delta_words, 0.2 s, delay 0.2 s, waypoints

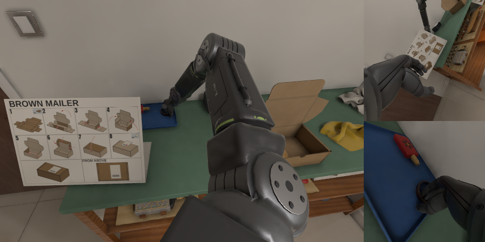R -65 537 662, 0 100 0, -52 0 85, 19, tips 13 23 105, 17 55 105, 3 55 105, -11 55 102, -23 58 92. L -452 323 -81, -8 94 33, -38 27 -88, 40, tips 12 -13 104, 17 -66 105, 3 -66 106, -11 -66 102, -23 -68 92. Base. Head -57 41. Camera 554, 0 66 75, 100 0 0

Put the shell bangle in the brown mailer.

R right 0 tipaway 0 close 14t500507500i500492500m500492500r500492500l500491500 L right 0 tipaway 0 open 1t500499500i500500500m500500500r500500500l500500500 B500500500
